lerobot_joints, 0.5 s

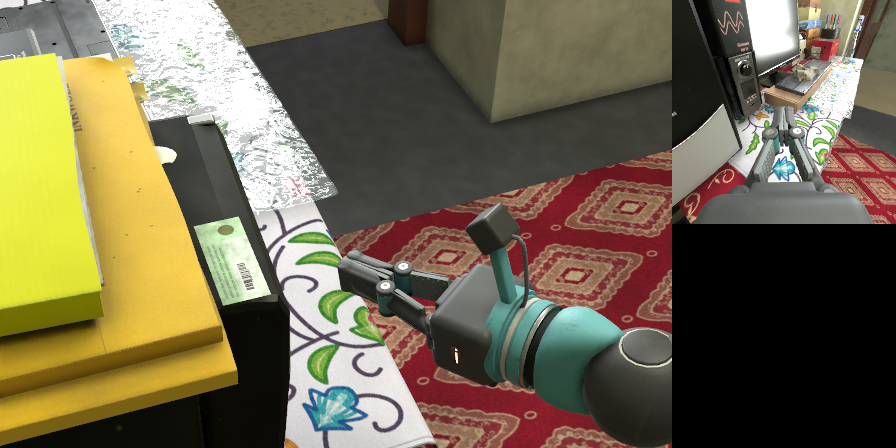R joints -34 -15 110 -84 46 -93, 546 125 922, 97 -21 -14, -21 -98 4, 0. Torso joints 71. Camera 324 695 1537, 29 -68 -68, -92 -40 1
{"j1.pos": -33.7, "j2.pos": -15.5, "j3.pos": 110.5, "j4.pos": -83.9, "j5.pos": 45.8, "j6.pos": -92.9, "grip.pos": 0, "t1.pos": 71.4}

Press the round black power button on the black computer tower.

{"j1.pos": -27.3, "j2.pos": -19.5, "j3.pos": 112.0, "j4.pos": -83.2, "j5.pos": 20.9, "j6.pos": -95.8, "grip.pos": 0, "t1.pos": 71.4}
